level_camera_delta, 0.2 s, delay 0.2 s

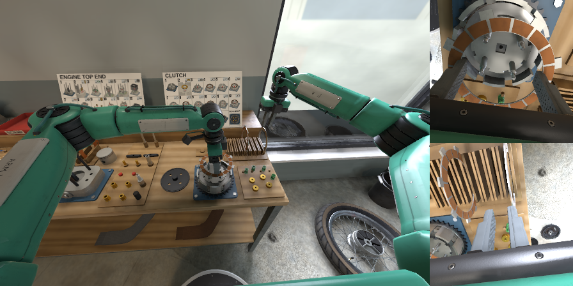R 242 368 566, -10 100 -1, 99 10 5, 17. L 4 434 385, 7 100 1, -7 0 100, 87. Base. Camera 547, 0 65 76, 100 0 0

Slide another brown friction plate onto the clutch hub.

R509510517501500489500 L494545495499500507509 B500500500
